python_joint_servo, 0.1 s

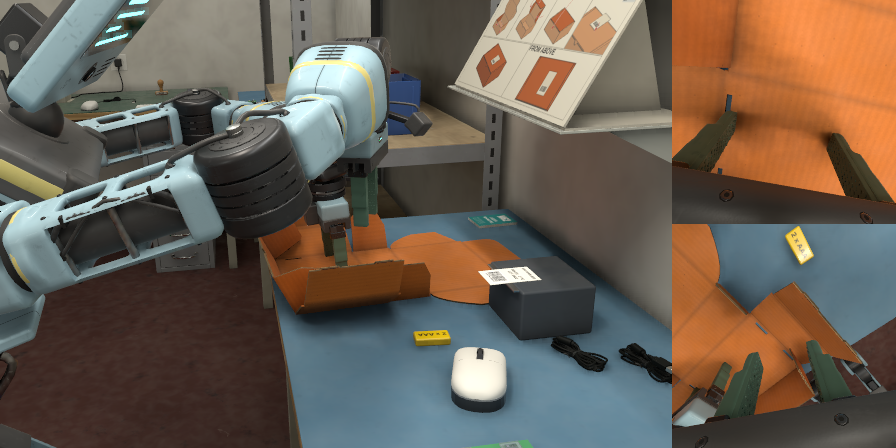R joints 142 22 -86 76 -78 103 -91, 584 -116 172, 2 1 -100, -53 -84 -2, 44. L joints 133 23 -99 84 -86 82 -123, 598 100 16, 9 -1 -100, -6 -100 0, 89. Torso joints 271. Base. Camera 291 -1000 474, 26 91 -32, 96 -28 -3
right.servo_j([2.481, 0.380, -1.497, 1.327, -1.360, 1.794, -1.596])
right.gripper.move(0.044)
left.servo_j([2.328, 0.396, -1.730, 1.464, -1.505, 1.432, -2.139])
left.gripper.move(0.089)
torso.move(0.271)
base.move(0.000, 0.000, 0.000)

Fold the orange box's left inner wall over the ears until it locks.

right.servo_j([2.478, 0.351, -1.515, 1.293, -1.404, 1.740, -1.392])
right.gripper.move(0.069)
left.servo_j([2.317, 0.398, -1.733, 1.464, -1.508, 1.421, -2.140])
left.gripper.move(0.090)
